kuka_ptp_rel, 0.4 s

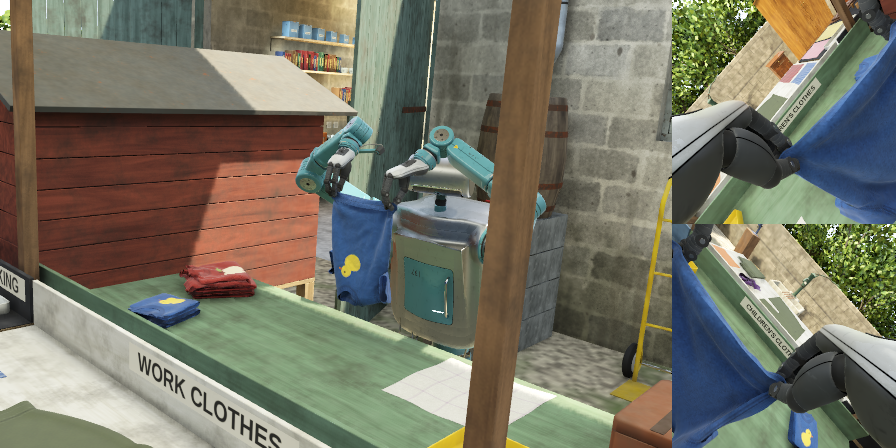R joints 136 35 -61 104 86 -102 56, 485 -118 400, 17 5 -98, 95 25 18, 0, tips 16 42 123, 19 57 125, 4 55 124. L joints 144 35 -72 103 91 -94 57, 489 102 401, 17 -5 -98, -95 26 -17, 0, tips 18 -43 123, 22 -57 126, 4 -54 124. Torso joints 166. Base. Camera 1865 1278 718, -69 -69 -20, -72 69 6

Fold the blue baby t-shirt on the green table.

R: PTP_REL {A1 -0.44, A2 1.50, A3 0.94, A4 3.34, A5 1.14, A6 -0.20, A7 1.47}
L: PTP_REL {A1 -0.26, A2 1.61, A3 0.85, A4 3.37, A5 0.79, A6 -0.01, A7 1.26}
L: GRIP(0.6)
